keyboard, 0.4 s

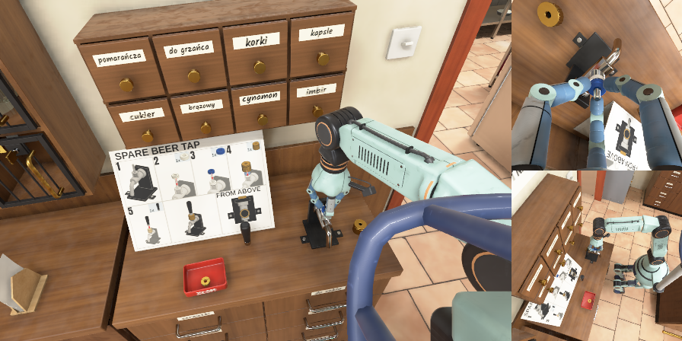R 146 607 478, 0 100 0, -91 0 -41, 19, tips 0 -17 146, 15 9 146, -15 9 146. Base. Camera 746, -4 69 72, 100 6 0

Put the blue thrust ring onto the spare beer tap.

> x1 thumb 0 -3 1 index 4 3 1 middle -4 2 2
